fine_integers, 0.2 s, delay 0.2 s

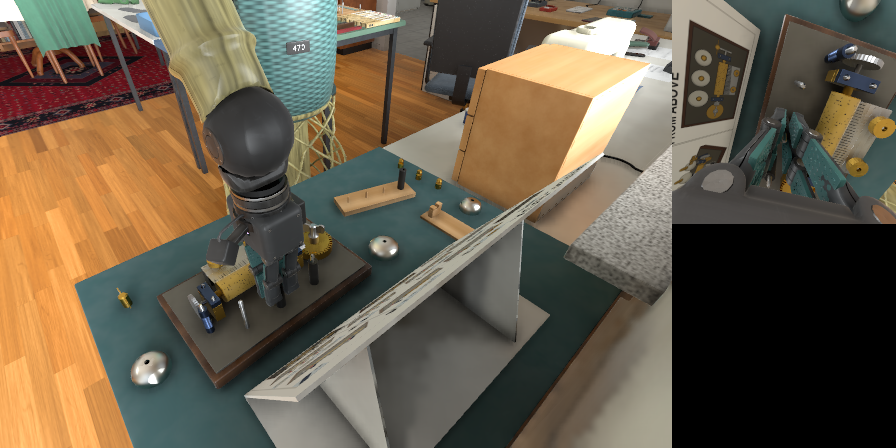R 740 -279 76, 0 1 -100, -97 -25 0, 8. Base. Camera 1069 -358 470, -67 35 -65, 47 88 -1
73999,-27866,7610,-24788,19226,59,799,0,0,0

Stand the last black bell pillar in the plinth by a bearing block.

74031,-27955,7716,-24791,19225,54,1898,1,3,2
